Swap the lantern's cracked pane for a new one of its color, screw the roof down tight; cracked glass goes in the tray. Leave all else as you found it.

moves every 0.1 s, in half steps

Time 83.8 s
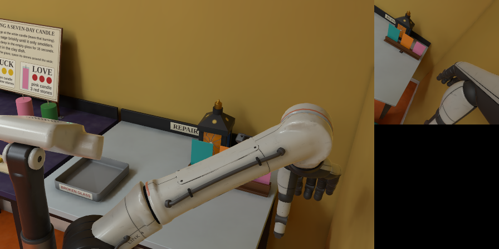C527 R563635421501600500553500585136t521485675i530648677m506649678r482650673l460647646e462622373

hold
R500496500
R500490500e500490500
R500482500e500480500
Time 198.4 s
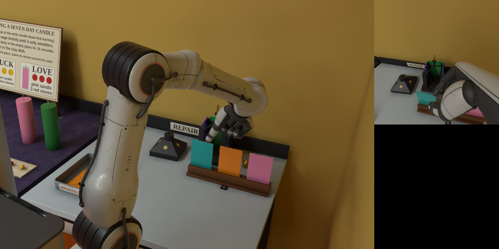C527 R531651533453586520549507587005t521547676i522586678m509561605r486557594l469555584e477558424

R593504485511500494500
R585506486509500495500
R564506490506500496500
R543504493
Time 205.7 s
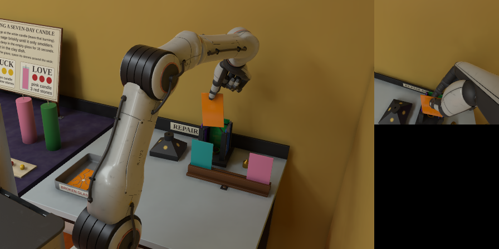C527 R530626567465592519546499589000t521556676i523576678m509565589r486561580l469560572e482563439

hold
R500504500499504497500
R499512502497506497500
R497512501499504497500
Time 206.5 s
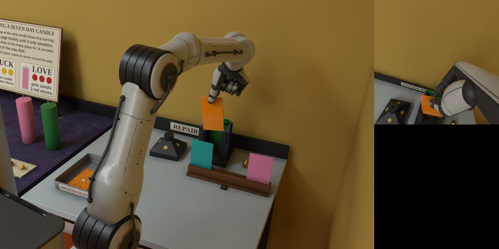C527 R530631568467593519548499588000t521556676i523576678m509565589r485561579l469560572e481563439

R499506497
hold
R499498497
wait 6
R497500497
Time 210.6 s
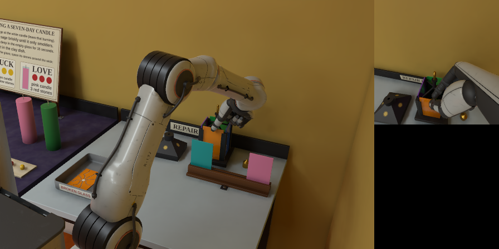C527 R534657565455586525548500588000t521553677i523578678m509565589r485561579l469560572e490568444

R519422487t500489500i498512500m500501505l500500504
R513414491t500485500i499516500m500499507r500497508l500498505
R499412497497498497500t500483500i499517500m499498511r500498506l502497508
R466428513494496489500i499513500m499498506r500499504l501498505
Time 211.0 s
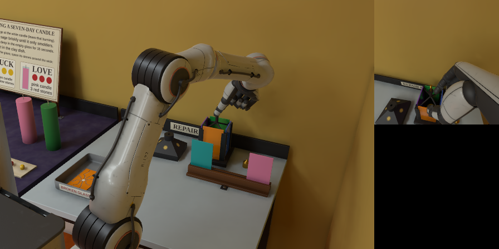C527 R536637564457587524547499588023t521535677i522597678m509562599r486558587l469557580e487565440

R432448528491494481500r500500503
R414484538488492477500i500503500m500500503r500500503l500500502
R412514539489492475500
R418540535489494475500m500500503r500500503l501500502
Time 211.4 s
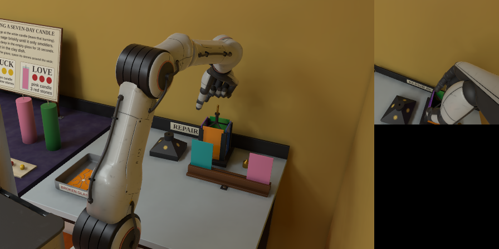C527 R519636572472595514543499591030t521531677i522603678m509562603r486558590l469557583e479563440

R421552532490494478500m500500503r500500503l501499502
R427562530491494481500
R433566526493494481500r500499502
R436570525493494481500
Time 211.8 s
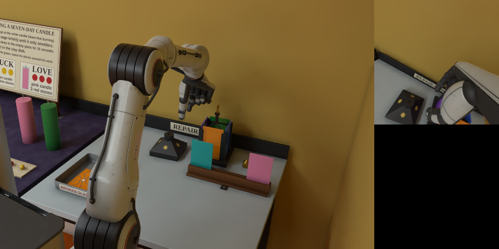C527 R504651579486599506538499592030t521531677i522603678m509562605r486557593l470556584e474564445

R436572524492496483500
R444566523494496484500
R449558521496496485500
R460544515496496489500
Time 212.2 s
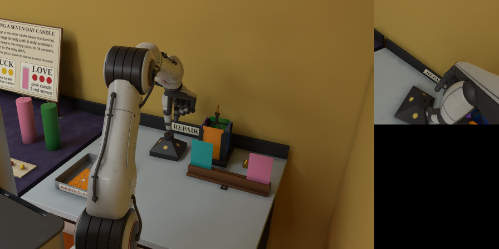C527 R492665584498600501535500594030t521531677i522603678m509562605r486557594l470556584e470568453

R474528508497498492500
R490512502
hold
hold
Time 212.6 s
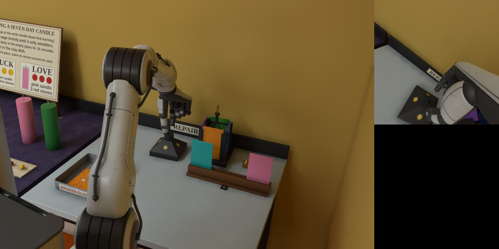C527 R490668585500600500535500594030t521531677i522603678m509562605r486557594l470556584e468569456

hold
R499512497500496500500
R502526496
R502534496500498500500
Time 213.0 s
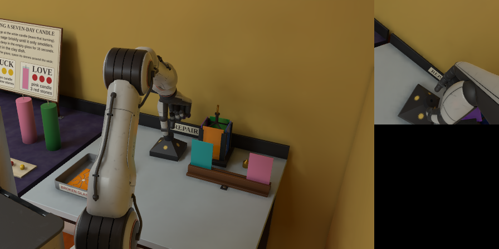C527 R490671585501600500533500594030t521531677i522603678m509562605r486557594l470556584e468570456

R502532496502498501500
R500528496
R502522496
R501512498
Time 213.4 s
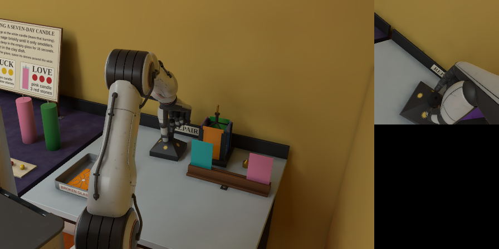C527 R490678585500600500532500595030t521531677i522603678m509562605r486557594l470556584e469571458

hold
hold
hold
Rt500505500i500494500
hold
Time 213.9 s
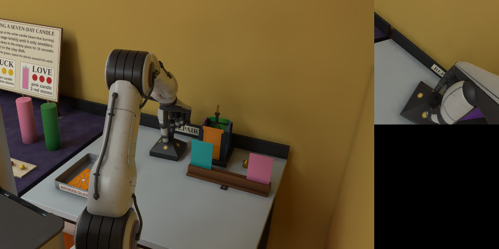C527 R490679585500600500532500595028t521532677i522601678m509562605r486557594l470556584e469571459

Rt500505500i500494500
Rt500504500i500494500
Rt500504500i500494500
Rt500504500i500494500
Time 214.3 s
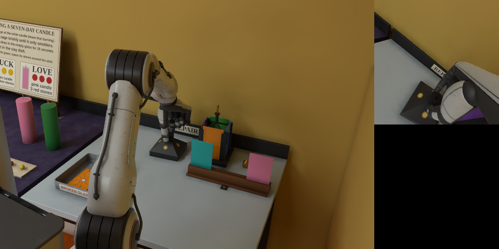C527 R490679585500600500532500595019t522537677i522594679m509562605r486557594l470556584e469571459

Rt500503499i500495498
Rt501512497i501487496m500500497r500501497l501500497
Rt502520494i503480493m500499495r500500496l501501496
Rt502523494i503479494m500500495r500500496
Ri503478494m500500495r500500496l501501496
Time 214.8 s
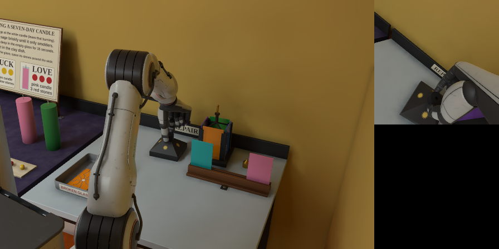C527 R490679585500600500532500595017t522539676i522592678m509562600r486557589l470557581e469571459

Rm500500496r500500496
R501494498m500500496r500501496l501501497
R501490498m500500496r500501496l500501497
R502482496i503479493m500500496r500501496l500501497
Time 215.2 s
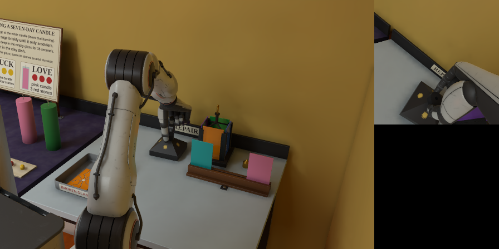C527 R490678585500600500532500595017t522539676i522592678m509562595r486558584l470558576e469571458

R500474496m500500496r500501496l500501497
R499470497t501522494m500500496r500501497l500501497
R501466498
R501472498m500501497r499502498
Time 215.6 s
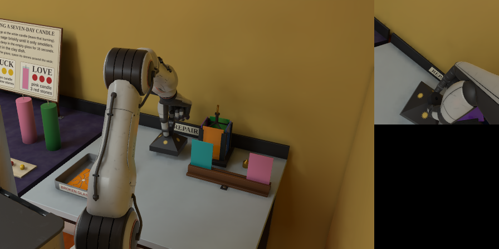C527 R490672585500600500532500595017t521538676i521591678m509562590r486559581l469559573e469570456

hold
hold
R501498498
hold
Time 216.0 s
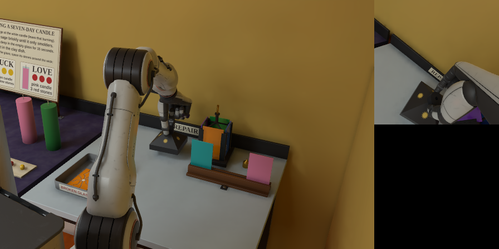C527 R490671585500600500532500595017t521538676i521591678m509563589r486560580l469559573e469569456

R502484496
R502466496
R508440497
R518420495
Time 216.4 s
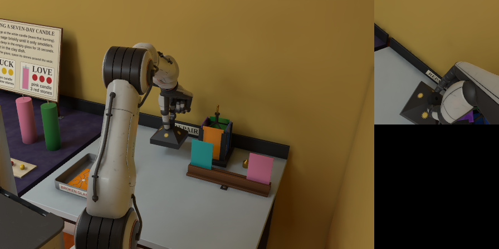C527 R492662585500600500532499595017t521538676i521591678m509563589r486560580l469559573e468568454

R527406493499500502500
R532404493
R536404492
R539408491
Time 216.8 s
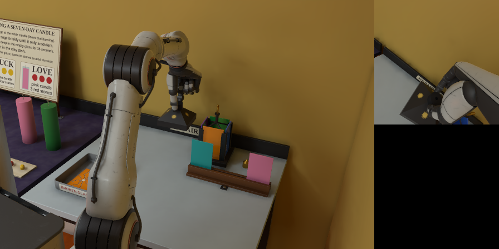C527 R499642583500600500532500595017t521538676i521591678m509563589r486560580l469559573e470566450

R544410490
R553412489
R560418488
R565426488
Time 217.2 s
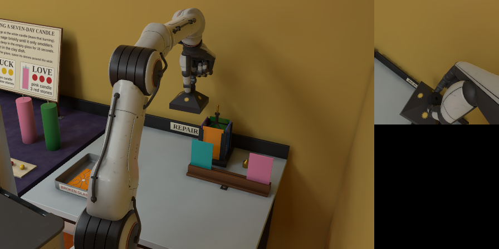C527 R511624582500600500532500595017t521538676i521591678m509563589r486560580l469559573e473566450

R574430488
R577442485
R582464485501502503500
R584500485
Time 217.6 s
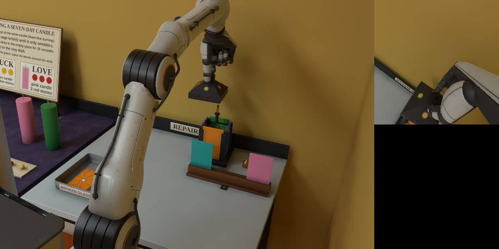C527 R526614579499600500533500594017t521538676i521591678m509563589r486560580l469559573e480569453

R568534487
R537554491
R511562494
R502564496
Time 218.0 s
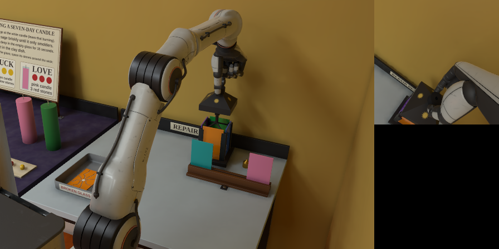C527 R536627578498600500533501594017t521538676i521591678m509563589r486560580l469559573e484571453

R499558497
R499546497
R499528497
R499510497
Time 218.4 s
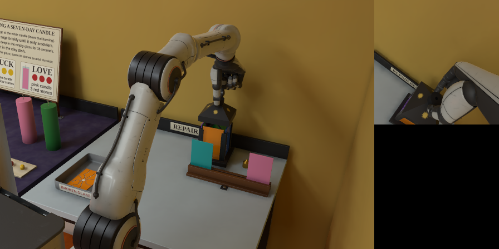C527 R536636578498600500533501594017t521538676i521591678m509563589r486560580l469559573e483570452

hold
hold
R499500497
R501504498
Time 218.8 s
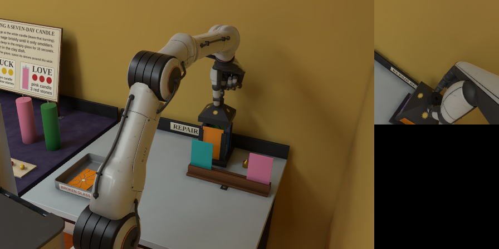C527 R536636578499600500533500594017t521538676i521591678m509563589r486560580l469559573e483570452

R501506498
R500506496
R500508496
R500510496
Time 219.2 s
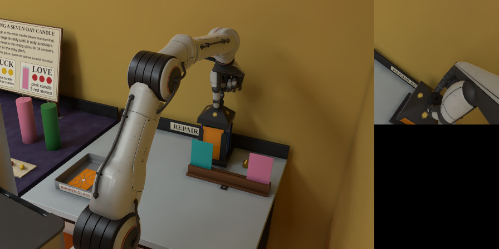C527 R536638578499600500533500594017t521538676i521591678m509563589r486560580l469559573e483570452

R500518496
R500522496
R500522496
R500520496
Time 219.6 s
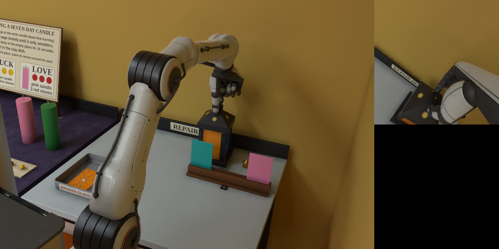C527 R536644578498600500533500594017t521539676i521592678m509563589r486560580l469559573e483570452

R502516496
R502514496
R502510496
R502506496
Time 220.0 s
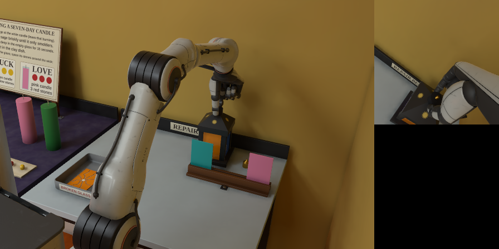C527 R536646578499600500533500594017t521539676i521592678m509563589r486560580l469559573e483570453

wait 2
R502506496t500511497i502489497
Rt500501500i500500501
Rt500499500i500501500
R502502496t500499500i500501500
R499478497t500498500i500501499
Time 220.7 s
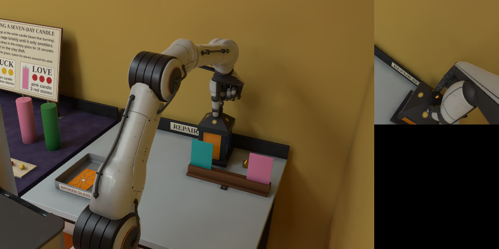C527 R536647578499600500533500594020t521537676i521594678m509563589r486560580l469559573e483570453

R500450496t500498500i500502500
R508428493500496500500t500495500i500506500m500499506r500500504l500499502
R519428487500492500500t500497500m500498510r500498505l501497508
R546468471500482500500m500498511r501496506l500499506
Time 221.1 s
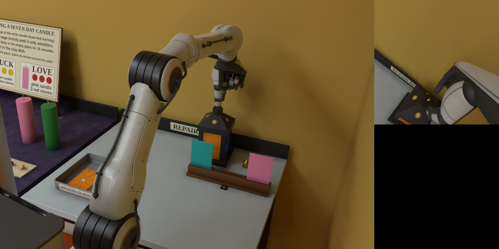C527 R537636577499600500531500595025t521533676i521598678m509562592r486560582l469558574e484570452

R570520457500474500500m499500509r500498508l500499503
R581554453502470501500m499501506l500500502
R574566454502472501500m500500503r500501505l501500502
R564574461500476500500m500501503r500500503l501500502
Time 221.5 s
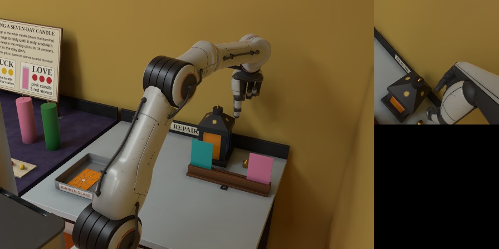C527 R554643567500600500510500599027t521532676i522601678m509561603r486557591l469557580e493573451

R555584466500480500500l500500502
R543594473500484500500l500500502
R530596478500488500500r500500501l500500502
R517598486
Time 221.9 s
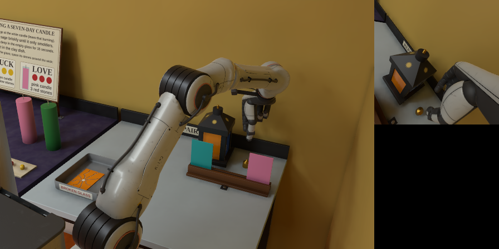C527 R563660562499600500498500600027t521532676i521601678m509562605r486557593l469557583e502579454

R510594492501498498500l501499501
R502574495l501499501
R502550496
R501522498
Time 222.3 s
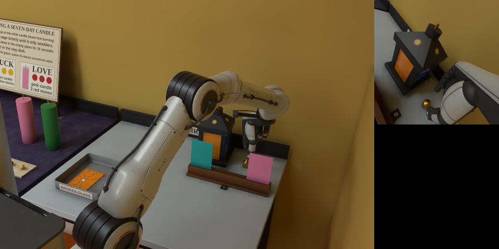C527 R565680561500600500495500600027t521532676i522601678m509562605r486557594l470556584e505583456

hold
hold
hold
hold
R499514497
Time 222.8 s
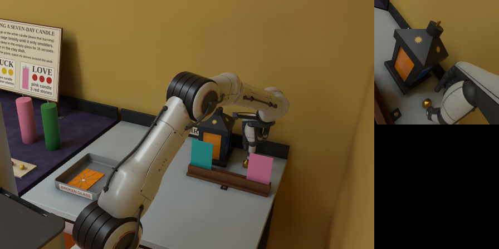C527 R565681561500600500496500600027t521532676i521601678m509562605r486557594l470556584e505583456

R500528496
R500536496
R499532497
R499528497
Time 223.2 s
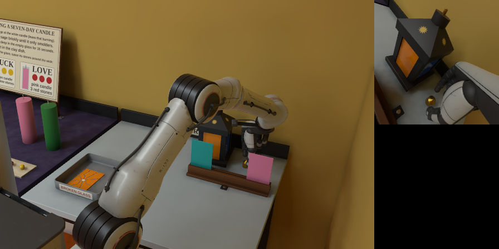C527 R565688560500600500496500600027t521532676i521601678m509562605r486557594l470556584e506585457

R498524499
R499514497
hold
hold
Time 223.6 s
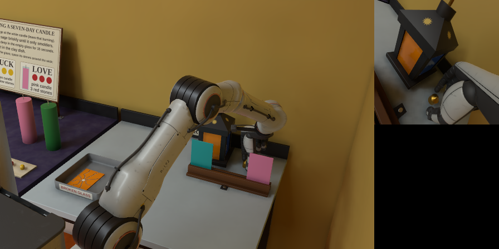C527 R565692560500600500496500600027t521532676i522601678m509562605r486557594l470556584e507586458

R500496500
hold
Rt500502500i500497500
Rt500505500i500495500
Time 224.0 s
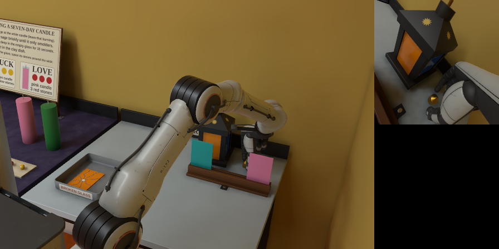C527 R565692560500600500496500600027t521533676i522600678m509562605r486557594l470556584e507586458

Ri500495500
Rt500504500i500495500
Rt500503500i500494500
Rt500503500i500494500
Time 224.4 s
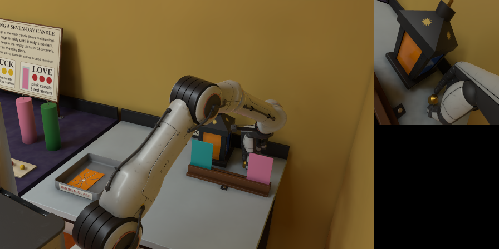C527 R565692560500600500496500600019t521538676i522595678m509562605r486557594l470556584e507586458

Rt500504500i500494500
Rt500504500i500494500
Rt500504500i500494500
Rt500504500i500498499
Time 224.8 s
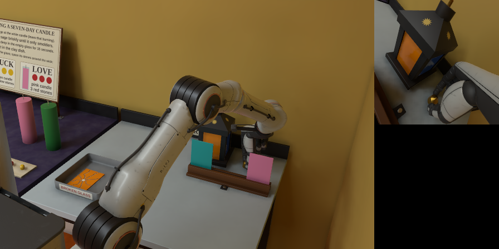C527 R565692560500600500496500600012t522542677i522588679m509562606r486557594l470556584e507586458

Rt500503499i500495498m500500499
Rt500509498i501490497m500500496r500501497l500500497
Rt501514496i502484496r500500496l501500496
Rt501515496m500500495r500500496l501501496
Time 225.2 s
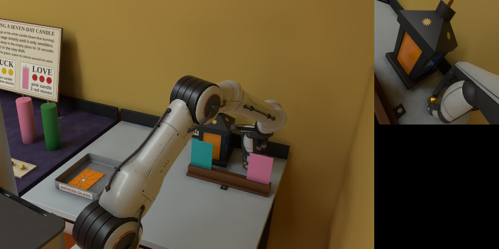C527 R565692560500600500496500600011t521542677i522586678m509563603r486557592l470556582e507586458

Rt501516496i502485496m500500495r500500496l501501496
Rr500500496
Rm500500496r500501496l500501497
R499492497m500500496r500501496l500501497
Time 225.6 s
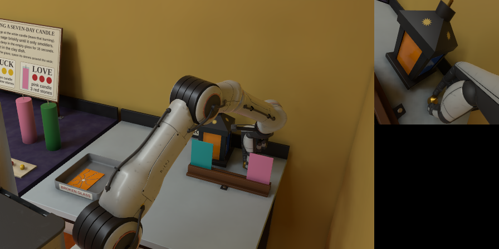C527 R565692560500600500496500600010t521542677i522585678m509563598r486557586l470557577e507586458

R499486497
R498476499m500500496r499501496l500501497
R498472499
R501470498m500500496r500501497l500501498
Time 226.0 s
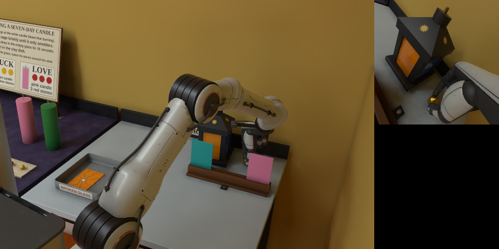C527 R565688560500600500496500600010t521543677i522586679m509563593r486558582l469559574e506585457

R501474498m500501496r500502498l500501498
R499482497
hold
Rr499502499
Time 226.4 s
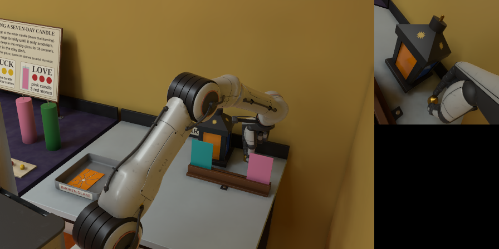C527 R565684560500600500496500600011t521543677i522586679m509564589r486560580l469560572e505584456

hold
R500494500
R498474499
R496450500
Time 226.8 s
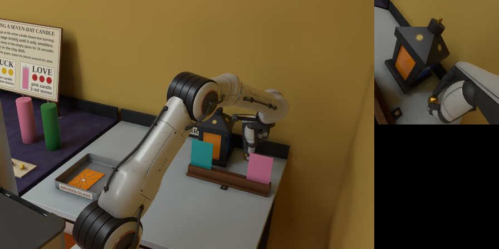C527 R565681560500600500496500600011t521543677i522586679m509564589r485561579l469560572e505583456

R486422507
R477406512500498500500
R468398516
R464400521
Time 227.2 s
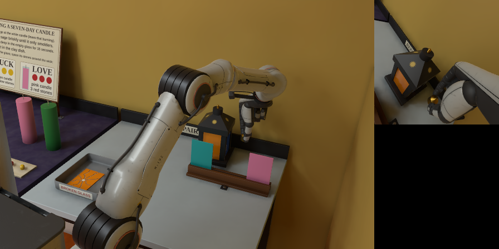C527 R560661564500600500495500600011t521543677i522586679m509564589r485561579l469560572e500578454

R461402524
R455402526
R453406527
R449410530
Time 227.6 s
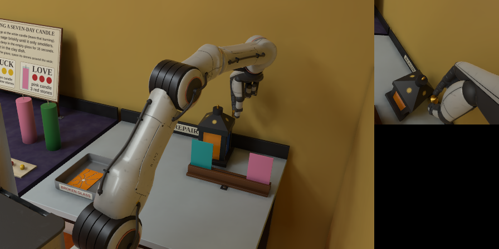C527 R551642569500600500495500600011t521543677i522586679m509564589r485561579l469560572e495575454

R446414532
R442424535
R446464532
R455506526
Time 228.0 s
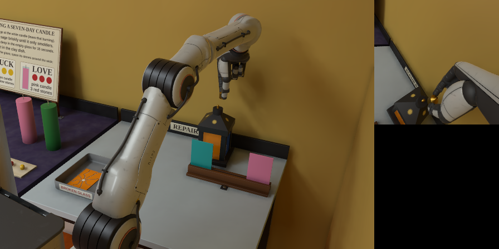C527 R538628578500600500495500600011t521543677i522586679m509564589r485561579l469560572e491576457

R474530513
R490534502
R502520496
R502506496
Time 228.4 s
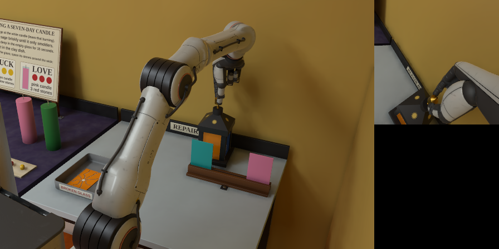C527 R536634579500600500495500600011t521543677i522586679m509564589r485561579l469560572e490575457

hold
hold
R501496494
R501498489
R500502491
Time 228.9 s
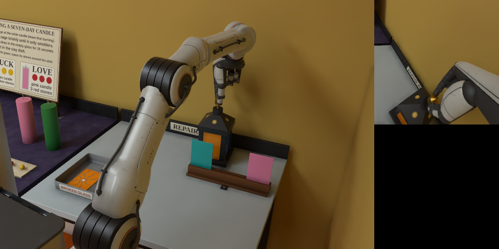C527 R536634578500600500495500600011t521543677i522586679m509564589r485561579l469560572e489575456

R500504496
R501508498
R501510498
R499508497
